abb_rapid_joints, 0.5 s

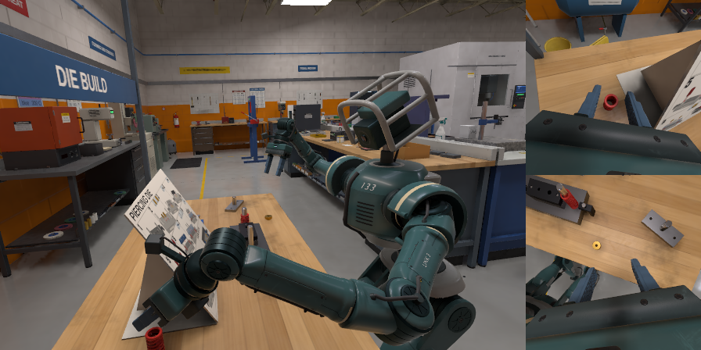R joints 19 87 29 121 -68 108 7, 320 -367 176, 35 20 -91, 52 -86 1, 62. L joints 74 45 -43 65 -102 70 -20, 683 333 95, 65 -37 -67, -50 -87 -1, 44. Torso joints 266. Base. Camera 548 807 445, -15 -96 -23, -99 17 -4
T_ROB_R: MoveAbsJ [18.8,87.3,28.8,120.6,-67.6,107.6,7.2], vmax, fine, tool0;
T_ROB_R: g_MoveTo 61.7;
T_ROB_L: MoveAbsJ [73.9,44.6,-42.9,65.5,-102.0,70.3,-19.6], vmax, fine, tool0;
T_ROB_L: g_MoveTo 43.8;
Set_torso [266.1];
Set_base [0.0,0.0,0.0];

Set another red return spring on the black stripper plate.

T_ROB_R: MoveAbsJ [18.8,87.4,28.8,120.6,-67.6,107.5,7.2], vmax, fine, tool0;
T_ROB_L: MoveAbsJ [71.8,45.0,-43.1,66.6,-102.2,68.4,-19.4], vmax, fine, tool0;
T_ROB_L: g_MoveTo 49.8;
Set_base [0.1,-0.2,0.0];
